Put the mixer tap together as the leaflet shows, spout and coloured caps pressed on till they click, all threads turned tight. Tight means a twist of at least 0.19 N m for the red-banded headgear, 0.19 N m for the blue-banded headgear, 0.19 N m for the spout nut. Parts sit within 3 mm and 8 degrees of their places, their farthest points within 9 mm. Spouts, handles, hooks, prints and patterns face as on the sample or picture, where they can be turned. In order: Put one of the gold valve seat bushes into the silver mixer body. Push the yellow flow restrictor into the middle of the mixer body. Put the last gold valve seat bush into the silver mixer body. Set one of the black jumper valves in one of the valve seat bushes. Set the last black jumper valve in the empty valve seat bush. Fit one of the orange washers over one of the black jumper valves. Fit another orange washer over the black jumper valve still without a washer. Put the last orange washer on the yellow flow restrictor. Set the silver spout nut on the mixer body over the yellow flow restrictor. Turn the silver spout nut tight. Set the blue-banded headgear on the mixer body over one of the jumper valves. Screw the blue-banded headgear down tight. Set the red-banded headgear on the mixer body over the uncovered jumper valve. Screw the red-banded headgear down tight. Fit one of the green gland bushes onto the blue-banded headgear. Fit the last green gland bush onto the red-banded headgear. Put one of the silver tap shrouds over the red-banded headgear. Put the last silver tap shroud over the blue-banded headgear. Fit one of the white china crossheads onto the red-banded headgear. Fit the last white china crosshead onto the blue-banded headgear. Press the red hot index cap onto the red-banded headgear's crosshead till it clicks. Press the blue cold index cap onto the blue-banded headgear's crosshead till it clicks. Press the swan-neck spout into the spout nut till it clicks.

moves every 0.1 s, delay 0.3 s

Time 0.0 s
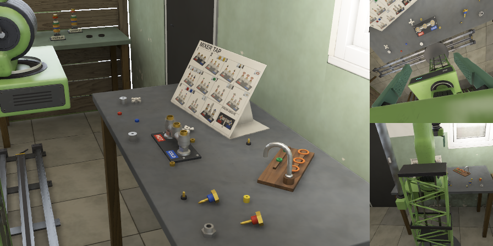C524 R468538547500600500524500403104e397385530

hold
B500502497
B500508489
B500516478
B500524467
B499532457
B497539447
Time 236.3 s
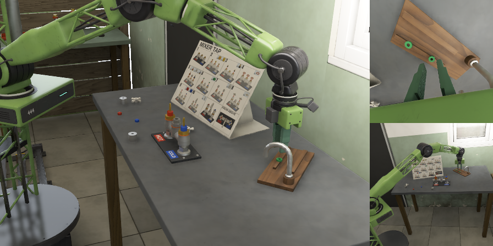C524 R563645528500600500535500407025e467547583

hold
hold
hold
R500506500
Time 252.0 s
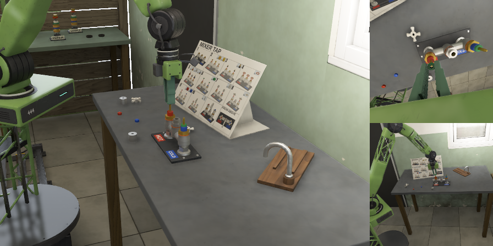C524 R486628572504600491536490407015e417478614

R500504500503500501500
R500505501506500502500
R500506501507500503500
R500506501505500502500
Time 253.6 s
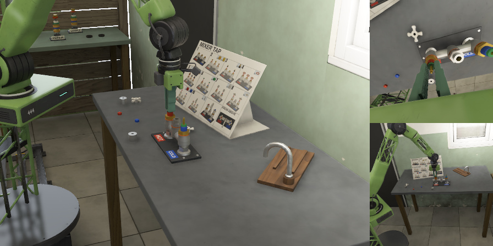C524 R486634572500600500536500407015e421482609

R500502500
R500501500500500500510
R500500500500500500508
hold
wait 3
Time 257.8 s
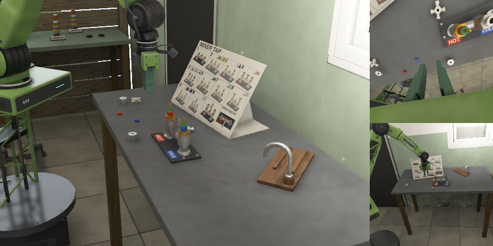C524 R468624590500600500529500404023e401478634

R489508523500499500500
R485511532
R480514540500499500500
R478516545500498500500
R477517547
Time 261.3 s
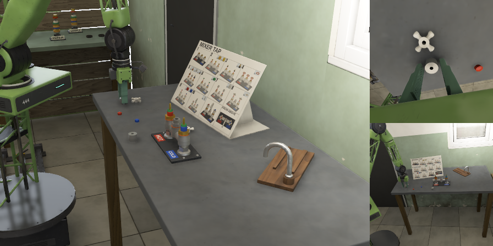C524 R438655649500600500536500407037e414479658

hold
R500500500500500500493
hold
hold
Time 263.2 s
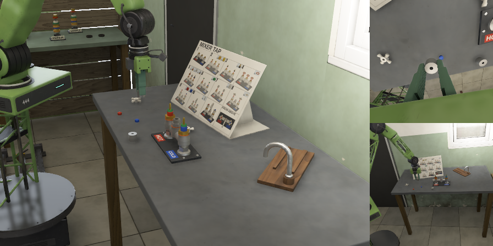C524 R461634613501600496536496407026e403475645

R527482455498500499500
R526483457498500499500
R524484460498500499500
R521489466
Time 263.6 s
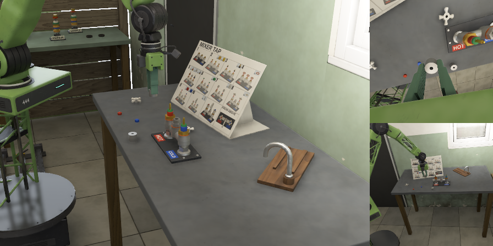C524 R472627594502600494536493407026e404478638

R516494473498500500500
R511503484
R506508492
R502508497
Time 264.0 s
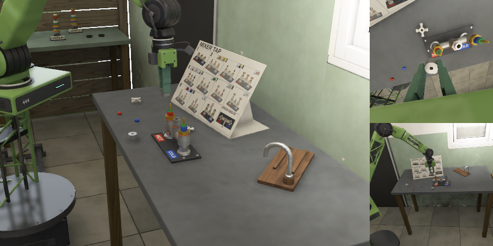C524 R483620577503600492536491407026e407483631

R500505499500500499500
R500502500
hold
hold
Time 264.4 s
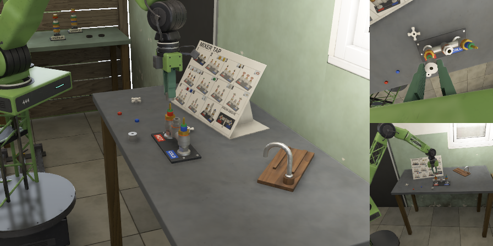C524 R486622572503600491536490407026e410486628

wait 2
R500504500
R500508501
R500511501
R500511500
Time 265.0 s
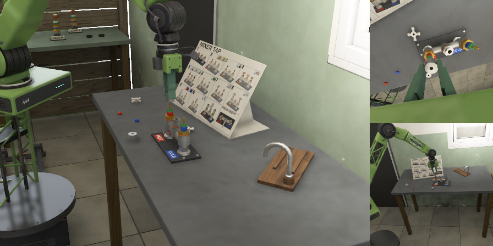C524 R486623572504599491536490407026e410486628

R500511500
R500511500
R500509500
R500506500
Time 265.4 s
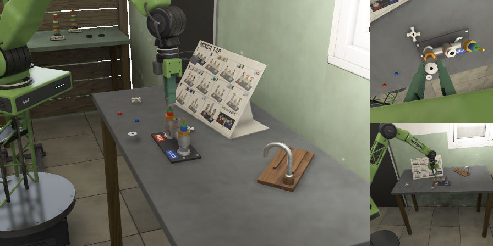C524 R486627572504599491536490407026e411488627

R500504500
R500502499
hold
R500502499500500500500
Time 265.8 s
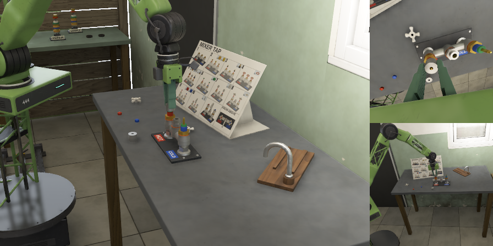C524 R486631572504599491536490407026e413490625

R500503500503500501500
R500504501506500502500
R500504501506500503500
R500502501505500502500
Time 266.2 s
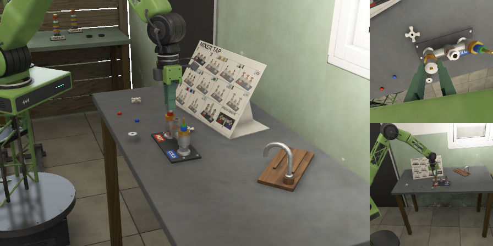C524 R486631572504600491536490407026e413490625

hold
hold
hold
R500503500
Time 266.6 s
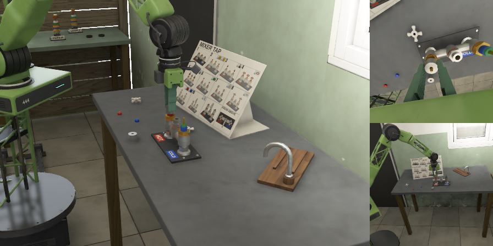C524 R486633572500600499536499407026e415492622

R500506500
R500506500
R500504500
hold
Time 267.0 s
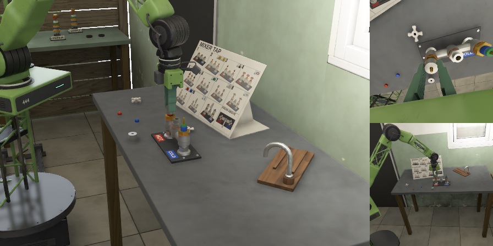C524 R486633572500600500536500407026e415493622

R500501500500500500510
R500501500500500500507
hold
hold
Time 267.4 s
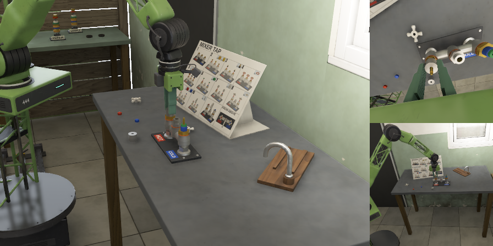C524 R486635572500600500536500407026e416494621

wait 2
R500495500
R500488500
R499480500
R499477500500500500504
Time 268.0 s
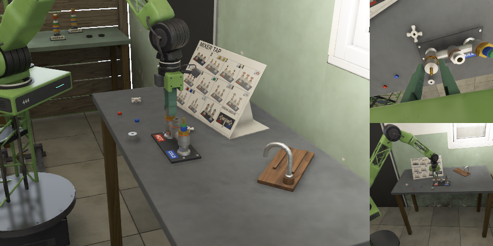C524 R486635572500600500536500407033e416494621

R497479500
R494487499
R486500498
R478512498
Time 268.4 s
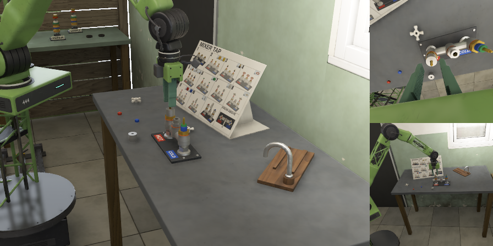C524 R485627572500600500536500407037e413490623

R470522497
R465528496
R463529496
R465527497
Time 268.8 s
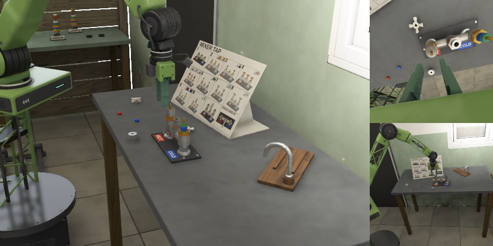C524 R478628572500600500536500407037e409488623

R470522497
R477518498
R484513499
R489509499
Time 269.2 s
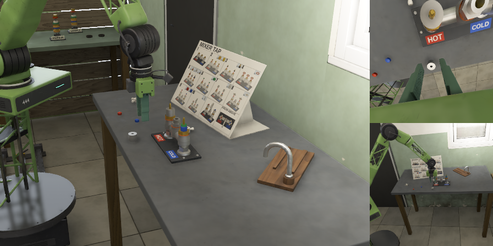C524 R463640570500600500536500407037e406488618

R493505499
R496503500
R499501500
R500500500
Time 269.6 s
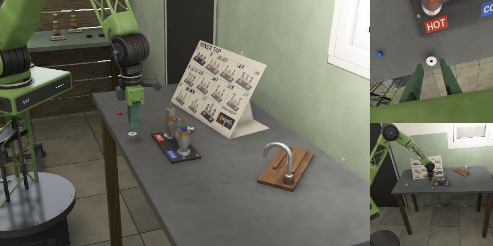C524 R457645569500600500536500407037e404489615

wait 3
R500505500
R500510500
R500515500
R500516500
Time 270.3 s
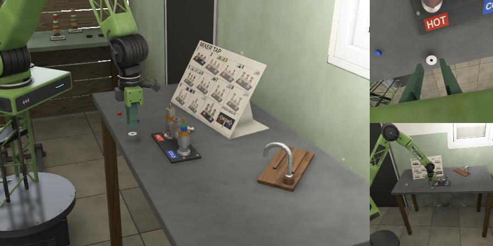C524 R456646569500600500536500407037e404489615

R500515499
R500511500
R500507500
R500504500
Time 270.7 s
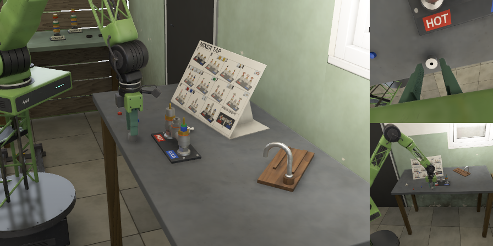C524 R456650569500600500536500407037e407492612

R500502500
hold
R500500500500500500482
hold
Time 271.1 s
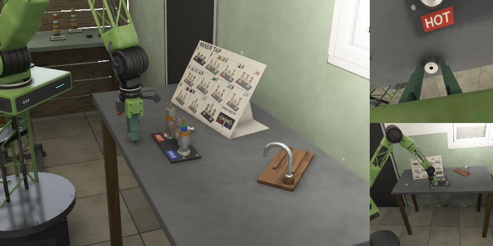C524 R456655569500600500536500407037e409494611

hold
hold
hold
hold
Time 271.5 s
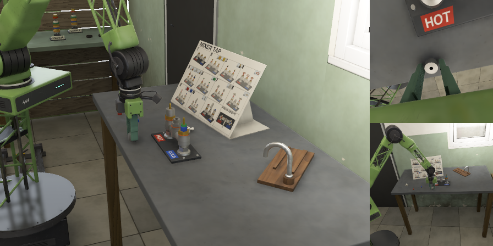C524 R456655569500600500536500407029e409495611

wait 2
R500494500
R502487499
R508480495
R517476490499500500500
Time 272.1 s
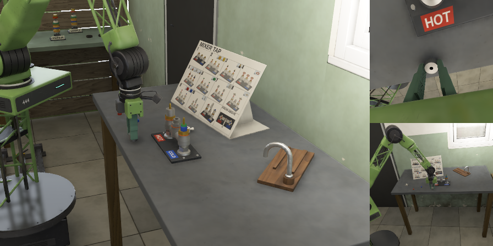C524 R456655569500600500536500407026e409495611

R527472483498500500500
R534470478497500499500
R538471475497500499500
R538471476497500499500
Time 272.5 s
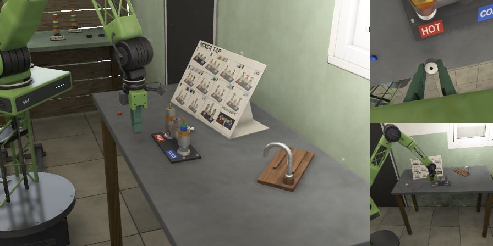C524 R461646566500600499536499407026e407492613

R539470476497500498500
R538471476497500498500
R535473477
R532477480498500499500
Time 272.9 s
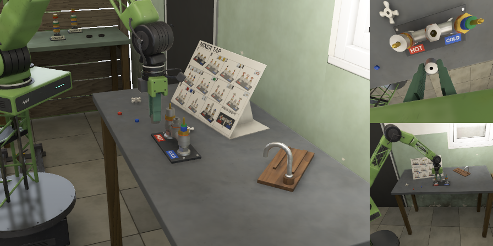C524 R477633556501600495536495407026e409493614

R526482484498500499500
R520489488498500499500
R513500491
R507507495
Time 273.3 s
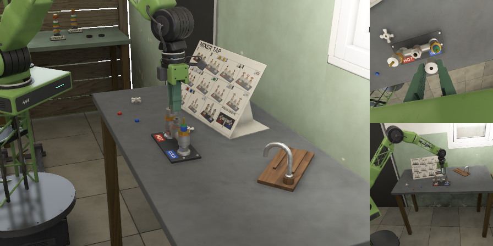C524 R492622547503600492535492407026e413496613

R502508498
R500505500
R500502500
hold
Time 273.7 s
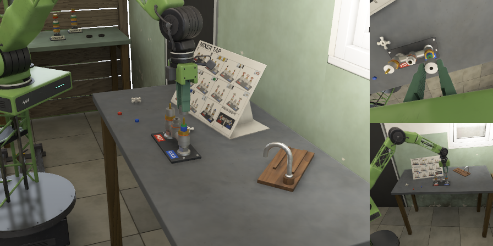C524 R497622544503600491535490407026e416500612

hold
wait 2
R500503500
R500507500
R500510500
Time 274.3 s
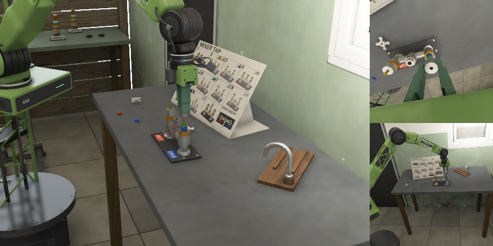C524 R497623544503600491535490407026e417500611

R500511500
R500512500
R500512500
R500509500
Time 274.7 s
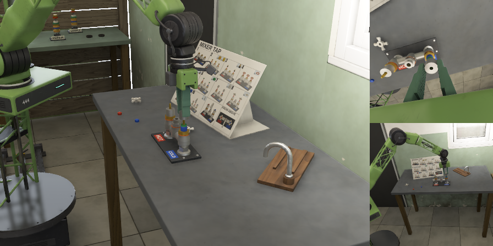C524 R497626544503600491535490407026e418501611

R500505500
R500503500
R501502499
hold
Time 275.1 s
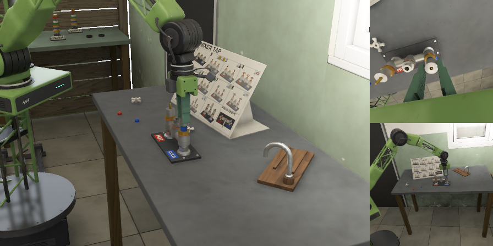C524 R497631544503600491535490407026e419503609

R500501499
R500503500502500501500
R499504501505500502500
R500504501507500502500
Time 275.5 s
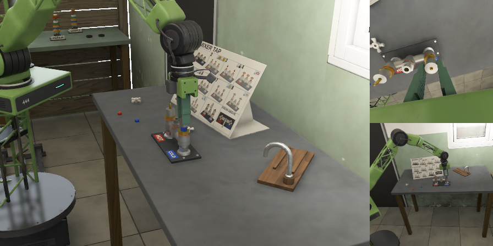C524 R497631544503600491535491407026e419504609

R500502501506500502500
R500501501
R500500501
hold
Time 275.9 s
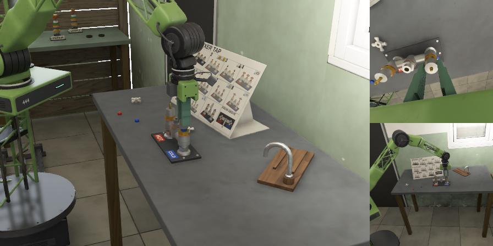C524 R496633544501600498535498406026e420506607

hold
R500503500
R500505500
R500506500
R500504500
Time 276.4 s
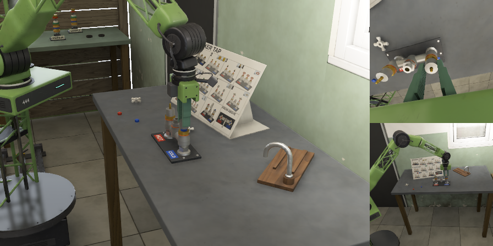C524 R497633544500600500535500407026e421507606

hold
R500501500500500500510
R500501500500500500507
hold
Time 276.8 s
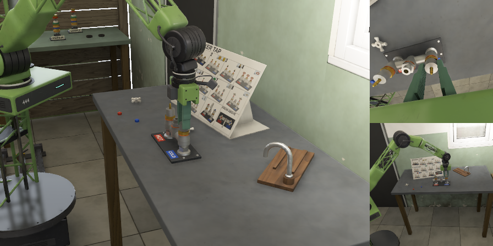C524 R496635544500600500535500407026e421508606

hold
hold
hold
R500494500
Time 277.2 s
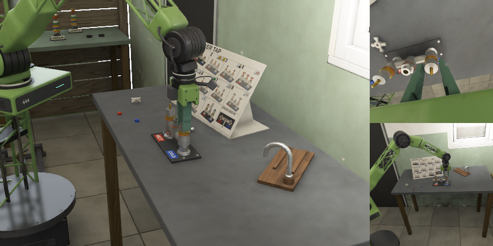C524 R496635544500600500535500407033e422508605

R500488500
R500478500
R500472501500500500522
R500471505
R500478511500501500500
R502492521500503500500
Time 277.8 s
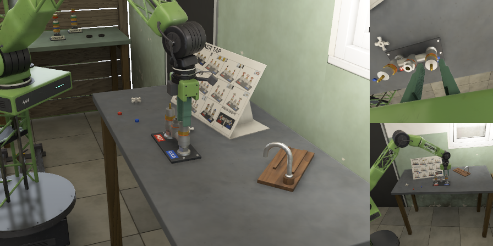C524 R497630544500600500535500407033e420506607

R502505529500504500500
R502518537500504500500
R502524542500505500500
R503525545500506500500
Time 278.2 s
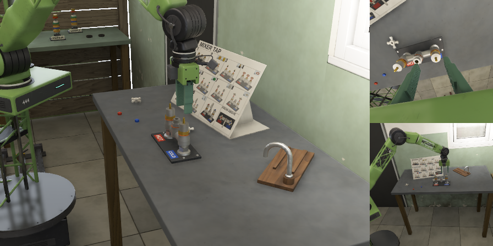C524 R497621549500600500534500406055e418501612

R503526545501505500500
R502525543501505500500
R502523539500505500500
R502522531500504500500
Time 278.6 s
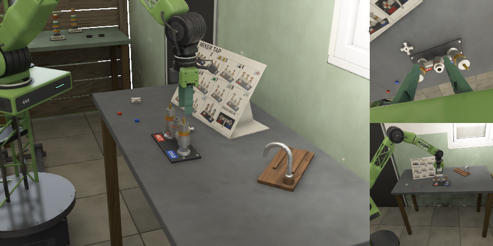C524 R498630566500600499526499404055e421499619

R501521522
R500517512501501500500
R500512506
R501508502500501500500
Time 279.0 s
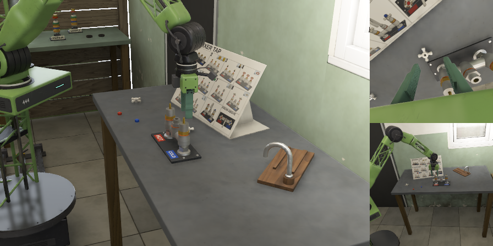C524 R499641583500600499520499402055e425499626

R500505501
R500502500
hold
hold
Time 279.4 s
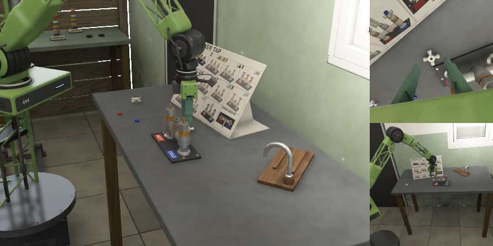C524 R499646586500600500519500402055e428501627

hold
hold
R500505500
R500510500
R500515500
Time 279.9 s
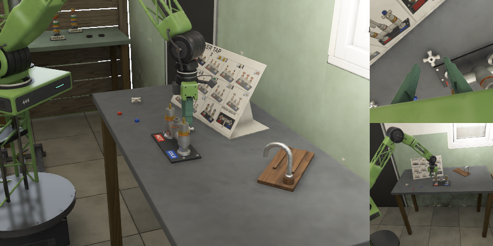C524 R499647586500600500518500402055e428501627

R500516500
R500515500
R500512500
R500507500
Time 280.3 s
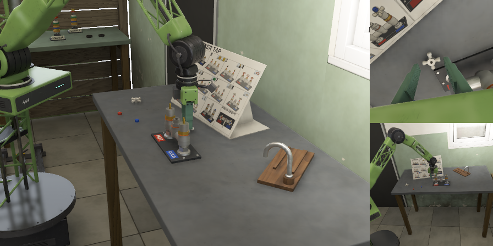C524 R499652586500600500518500402055e430503626

R500504500
hold
hold
R500499500500500500478
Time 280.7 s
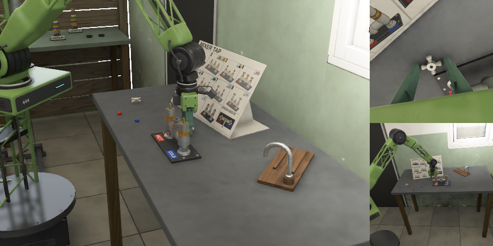C524 R499656586500600500518500402055e432506624

hold
R500500500
hold
hold
hold
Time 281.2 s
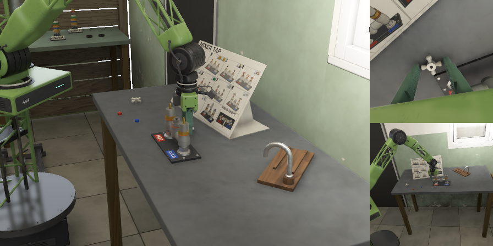C524 R499656586500600500518500402055e432506624

hold
hold
hold
hold
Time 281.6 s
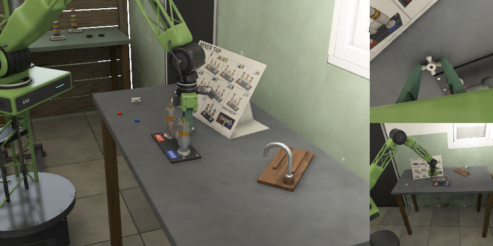C524 R499656586500600500518500402044e432506624

R500495500
R500488500
R500477500
R500467500
R498457499500499501500
